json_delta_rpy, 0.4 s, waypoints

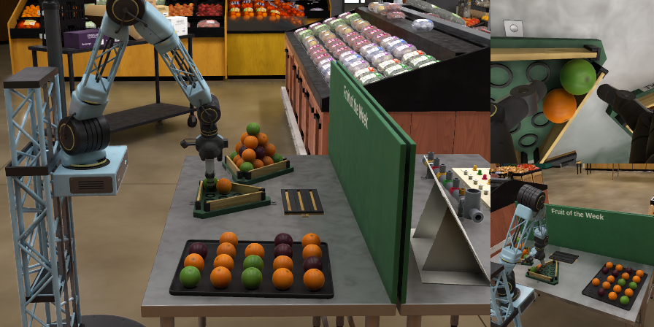R 486 94 92, 2 34 -94, 3 94 34, 64, tips 0 -45 176, 30 106 172, 0 42 178, -30 102 173. Base. Camera 487 -2325 845, 5 96 -28, 100 -5 -1

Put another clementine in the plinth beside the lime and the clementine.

{"arm": {"position": {"x": 13.9, "y": -126.1, "z": 10.6}, "rotation": {"roll": -4.6, "pitch": 0.3, "yaw": 5.7}, "grip": 0.44, "thumb": {"thumb_x": 0.0, "thumb_y": -1.8, "thumb_z": 0.0}, "index": {"index_x": 0.0, "index_y": 14.2, "index_z": -10.1}, "middle": {"middle_x": 0.0, "middle_y": 2.4, "middle_z": 0.0}, "ring": {"ring_x": 0.0, "ring_y": 21.6, "ring_z": -14.6}}, "base": {"forward": -0.1, "left": 0.0, "turn_left": 0.0}}
